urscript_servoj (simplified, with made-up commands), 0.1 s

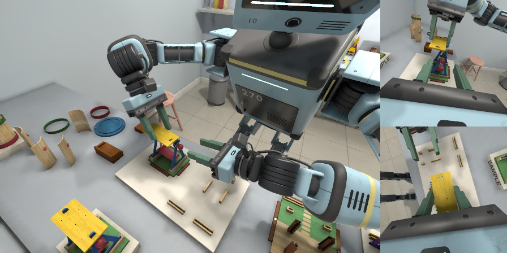R joints 123 39 -76 92 -69 82 -41, 548 -119 974, -4 50 -86, 100 9 1, 49. L joints 105 44 -78 111 -57 25 -47, 510 -2 956, 13 -96 -24, -99 -13 0, 50. Torso joints 330. Base. Camera 784 217 1326, -57 -52 -64, -69 72 2
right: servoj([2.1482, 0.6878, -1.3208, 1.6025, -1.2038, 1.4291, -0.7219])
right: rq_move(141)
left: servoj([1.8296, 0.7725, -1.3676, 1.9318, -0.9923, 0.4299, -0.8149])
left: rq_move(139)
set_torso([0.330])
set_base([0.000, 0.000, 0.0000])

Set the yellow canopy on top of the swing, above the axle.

right: servoj([2.1468, 0.7135, -1.3104, 1.6706, -1.1941, 1.4309, -0.7015])
right: rq_move(165)
left: servoj([1.8304, 0.7724, -1.3683, 1.9316, -0.9930, 0.4296, -0.8138])
